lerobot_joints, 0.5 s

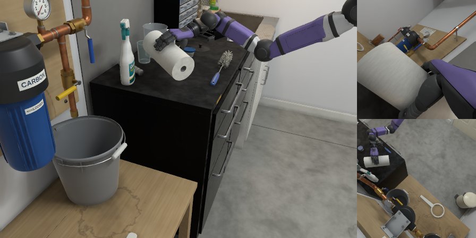R joints 10 49 71 -77 -31 21, 675 150 1092, 41 36 -83, 39 76 52, 93, tips 17 -15 120, 21 106 117, 4 105 123, -12 107 119, -28 102 98. Torso joints 438. Base. Camera 212 1268 1535, 29 -79 -54, -93 -36 4
{"j1.pos": 9.7, "j2.pos": 48.7, "j3.pos": 71.3, "j4.pos": -76.7, "j5.pos": -31.3, "j6.pos": 20.8, "grip.pos": 100, "thumb_x.pos": 17.2, "thumb_y.pos": -14.7, "thumb_z.pos": 120.4, "index_x.pos": 20.9, "index_y.pos": 106.1, "index_z.pos": 117.1, "middle_x.pos": 4.1, "middle_y.pos": 104.9, "middle_z.pos": 122.9, "ring_x.pos": -12.5, "ring_y.pos": 107.2, "ring_z.pos": 118.6, "little_x.pos": -28.4, "little_y.pos": 101.5, "little_z.pos": 98.4, "t1.pos": 438.0, "forward.pos": 0.0, "left.pos": 0.0, "turn_left.pos": 0.0}

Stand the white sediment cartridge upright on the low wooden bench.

{"j1.pos": -1.3, "j2.pos": 40.9, "j3.pos": 98.9, "j4.pos": -79.5, "j5.pos": -45.1, "j6.pos": 26.4, "grip.pos": 97, "thumb_x.pos": 10.7, "thumb_y.pos": 3.3, "thumb_z.pos": 121.9, "index_x.pos": 21.3, "index_y.pos": 95.0, "index_z.pos": 120.1, "middle_x.pos": 4.7, "middle_y.pos": 95.9, "middle_z.pos": 124.4, "ring_x.pos": -12.4, "ring_y.pos": 101.9, "ring_z.pos": 120.5, "little_x.pos": -28.4, "little_y.pos": 101.1, "little_z.pos": 99.0, "t1.pos": 438.2, "forward.pos": 0.0, "left.pos": 0.2, "turn_left.pos": 0.0}
